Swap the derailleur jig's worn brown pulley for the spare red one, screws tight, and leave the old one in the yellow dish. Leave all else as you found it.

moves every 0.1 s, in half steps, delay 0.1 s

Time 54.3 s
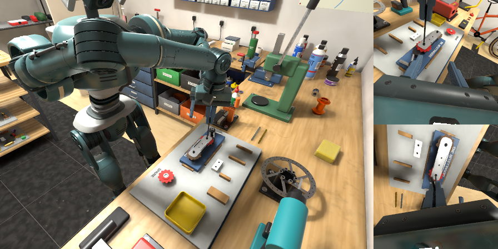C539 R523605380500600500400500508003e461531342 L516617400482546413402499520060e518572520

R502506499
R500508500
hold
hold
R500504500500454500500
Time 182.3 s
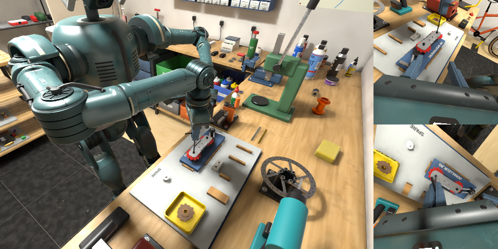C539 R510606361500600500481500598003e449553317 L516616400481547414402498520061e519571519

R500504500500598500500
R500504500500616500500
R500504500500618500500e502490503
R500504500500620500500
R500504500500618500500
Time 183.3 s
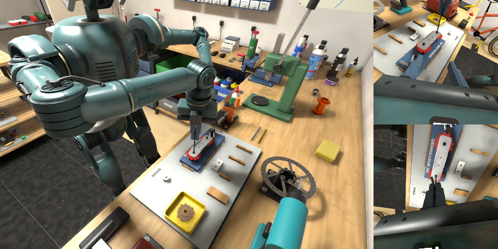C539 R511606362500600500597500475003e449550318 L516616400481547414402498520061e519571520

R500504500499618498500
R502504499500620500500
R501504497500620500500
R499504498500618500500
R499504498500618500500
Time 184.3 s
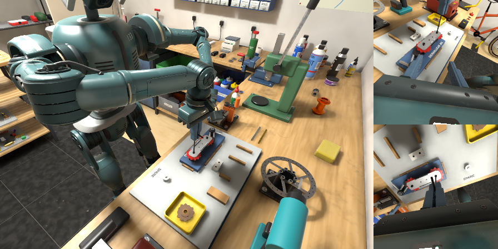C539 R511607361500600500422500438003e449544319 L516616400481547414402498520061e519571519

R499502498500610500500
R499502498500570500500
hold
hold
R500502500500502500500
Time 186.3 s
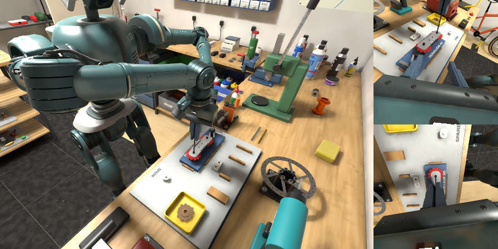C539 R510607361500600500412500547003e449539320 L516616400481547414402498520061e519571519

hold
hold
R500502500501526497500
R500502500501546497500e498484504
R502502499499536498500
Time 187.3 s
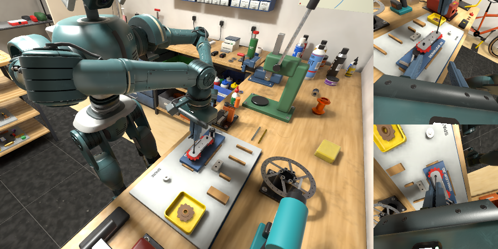C539 R510607361499600500427500568003e449537321 L516616400481547414402498520061e519571519

R500500500500478500500
R500500500500486500500
R500498500
R500492500
R500486500
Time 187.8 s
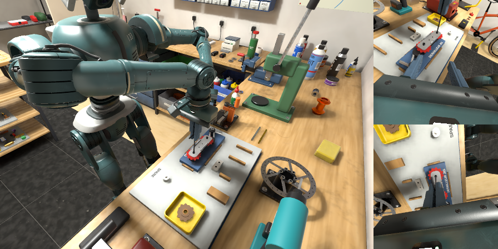C539 R510606361500600499419500559003e448537321 L516616400481547414402498520061e519571519

hold
hold
hold
R500498500
R500496500500492500500
R501494502500452500500
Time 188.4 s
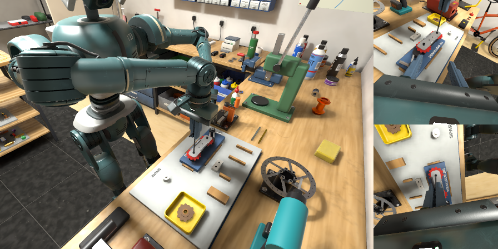C539 R510605361500600500419500558003e448536321 L516616400481547414402498520061e519571519

R503494501500410500500
R506490505500392500500
R507488510500388500500
R511486516500386500500
R514486520498388501500
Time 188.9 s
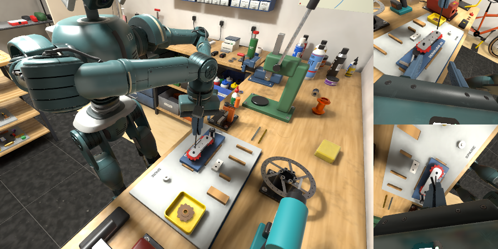C539 R512602363500600500403500475003e449539321 L516616400481547414402498520061e519571519

R515486521498388501500
R517490525500388500500
R518494526500386500500
R518498526500386500500
R518500526500388500500
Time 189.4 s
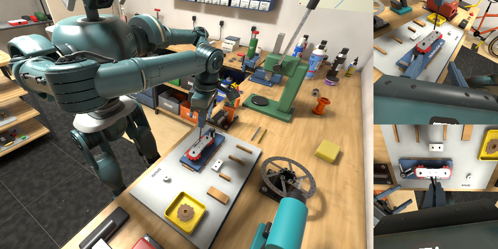C539 R516599369500600500474500403003e454542325 L516616400481547414402498520061e519571519

R519502528500388500500
R518500526500388500500
R517500525500386500500
R516500523500388500500
R514500520500388500500
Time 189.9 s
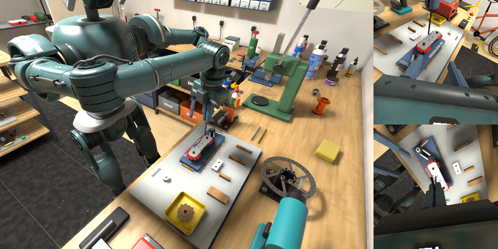C539 R521599377500600500572500431003e460546331 L516616400481547414402498520061e519571519

R510500515500386500500
R506500513500386500500
R503500505498388501500
R501500502498388501500
R501500502500386500500
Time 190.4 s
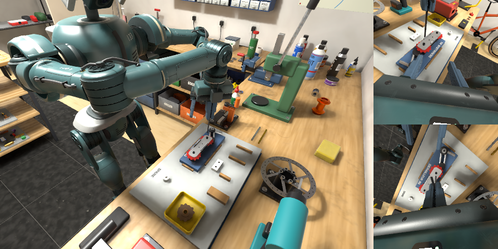C539 R523599380500600499596500529003e463548335 L516616400481547414402498520061e519571519

R500500500501386502500
R499500498501386502500
R500500500500388500500
R500500500500388500500
R500500500500396500500
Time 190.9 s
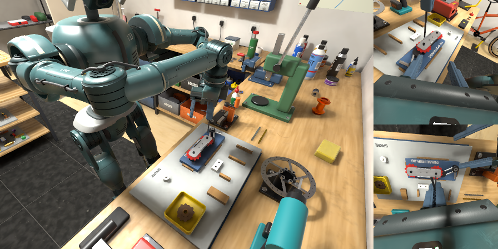C539 R523599380500600500521500598003e463550335 L516616400481547414402498520061e519571519

R500500500500434500500
R500500500500476500500
hold
hold
R500514500
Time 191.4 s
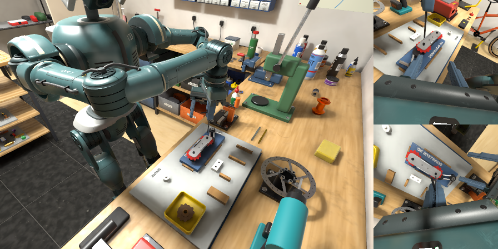C539 R523599380500600500481500598003e463551335 L516616400481547414402498520061e519571519

R500526500
R502526499
R502520499
R500514500
R500510500
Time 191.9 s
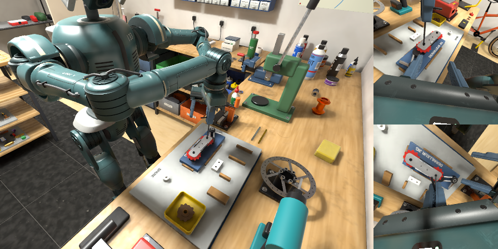C539 R523605380500600500481500598003e463554335 L516616400481547414402498520061e519571519

R500508500
R500508500
R500510500
hold
R500510500498500501500
hold
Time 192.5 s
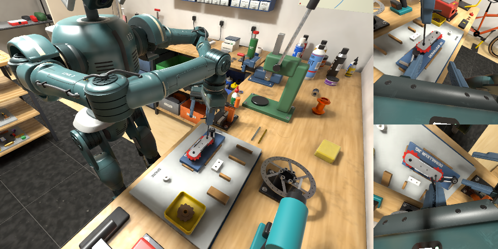C539 R523605380500600500481500598003e463554334 L516616400481547414402498520061e519571519

hold
R502506499500500500500
R502504499500504500500
R502504499500522500500
R502504499500544500500
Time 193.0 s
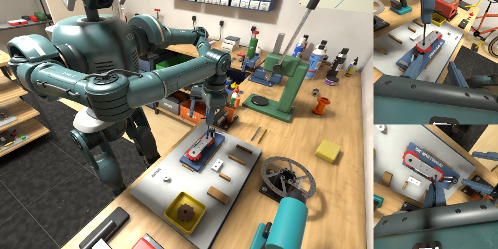C539 R523605380500600500484500599003e463554335 L516616400481547414402498520061e519571519

R500504500500554500500
R500504500499556498500
R500504500499556498500
R502500499500556500500
R502500499500556500500
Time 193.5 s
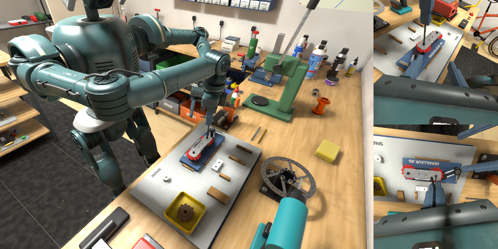C539 R523606380500600500534500594003e463554335 L516616400481547414402498520061e519571519

R502500499499556498500e496490498
R500500500499556498500
R502498499499554498500
R502498499500554500500
R501500497499552498500
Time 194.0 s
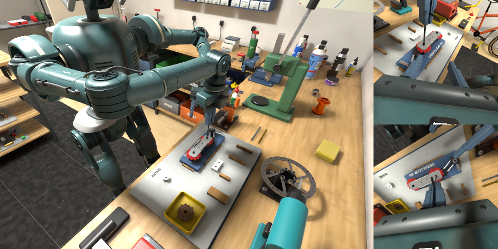C539 R523606380499600500576500565003e463553335 L516616400481547414402498520061e519571520

R499502498499532498500
R501504497
hold
R502504499
hold
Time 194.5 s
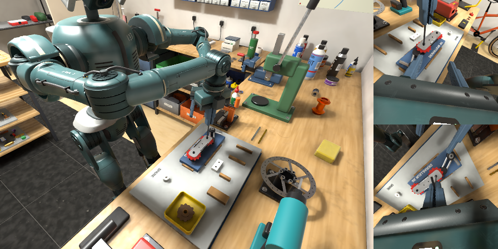C539 R523606380500600500587500548003e463552335 L516616400481547414402498520061e519571520

hold
R502504499499544498500
R502504499499590498500
R501504497499608498500
R501504497500608500500
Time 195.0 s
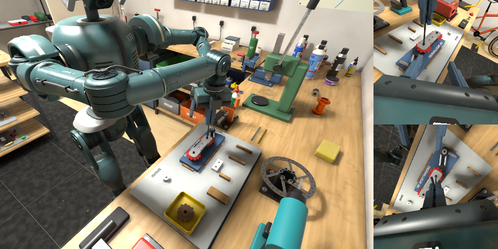C539 R523606380500600500600500508003e463552335 L516616400481547414402498520061e519571520

R501504497500608500500
R502504499497608499500
R500504500497608499500
R499504498498608501500
R501504497500610500500
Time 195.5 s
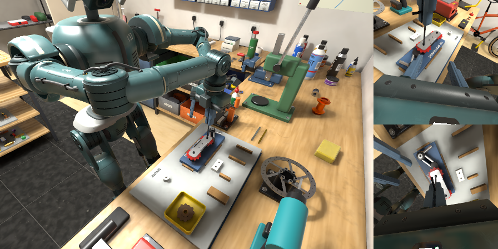C539 R524606380500600500559500419003e463551335 L516616400481547414402498520061e519571519

R499504498500608500500
R499504498500608500500
R499504498498608501500
R500504500498608501500e502488506
R500504500498608501500
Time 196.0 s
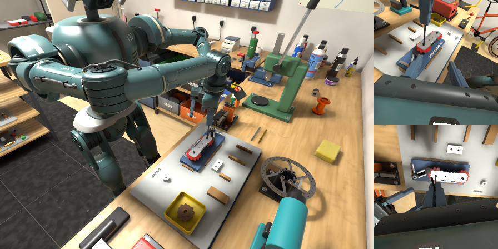C539 R524606380500600500462500408003e463549335 L516616400481547414402498520061e519571520

R499504498500608500500
R499504498500608500500
R500504500500608500500
R500504500500608500500
R500504500500608500500
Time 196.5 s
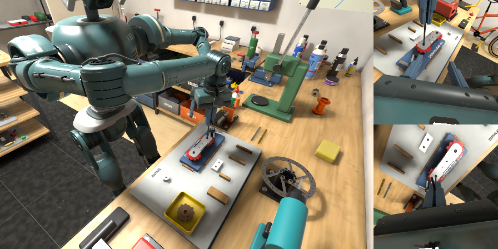C539 R524606380500600500401500484003e463546335 L516616400481547414402498520061e519571519

R500502500500600500500
R500496500500564500500
R500490500500516500500
R500488500500454500500
R500494500500406500500
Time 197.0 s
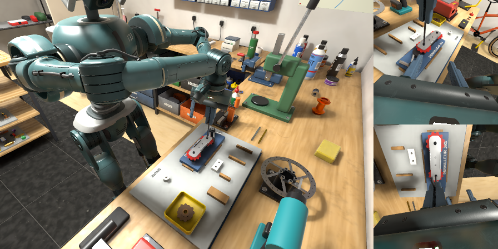C539 R524605379500600500406500535003e462544336 L516616400481547414402498520061e519571519

R500500500500386500500
R500500500498384501500
R499500503498382501500
R501500502500382500500
R500502500500382500500
